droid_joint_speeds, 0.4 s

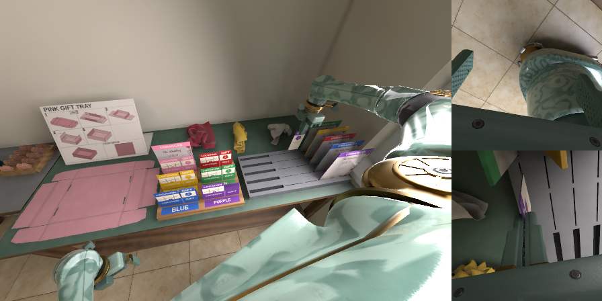R joints 63 82 -73 72 117 -89 -53, 381 -628 970, 0 0 -100, -93 37 0, 0. L joints 1 5 -1 95 41 -111 38, 346 264 736, 0 0 -100, 0 -100 0, 110. Torso joints 399. Base. Head -32 48. Camera 113 -42 1435, 57 -35 -74, -53 -85 0

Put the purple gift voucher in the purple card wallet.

[0.01, 0.28, 0.10, 0.93, 0.15, -0.01, 0.63, 1.00, 0.00, 0.00, 0.00, 0.00, 0.00, 0.00, 0.00, 0.00, 0.000, 0.000, 0.000, 0.000, 0.00, 0.00]
